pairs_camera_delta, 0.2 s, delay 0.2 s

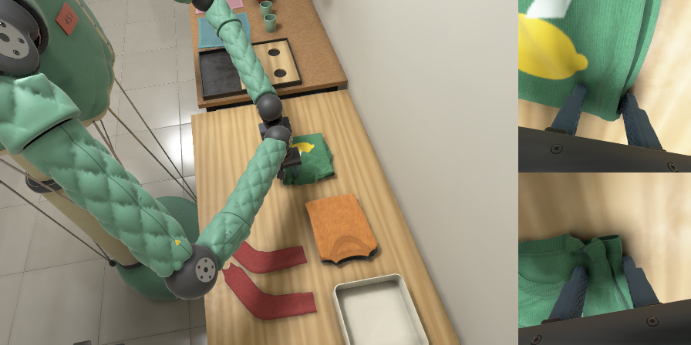R 103 6 1261, 21 52 83, -97 24 9, 41. L 78 -107 1339, 21 53 82, -97 24 9, 42. Base. Camera 1073, -6 -55 -83

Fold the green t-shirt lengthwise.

R: position x=+4 y=+2 z=+2 rotation rx=+0.1 ry=-0.2 rz=+0.1 grip=-6 | L: position x=+4 y=+1 z=+3 rotation rx=+0.1 ry=-0.4 rz=-0.3 grip=-6 | base forward=+0 left=+0 turn_left=+0.0
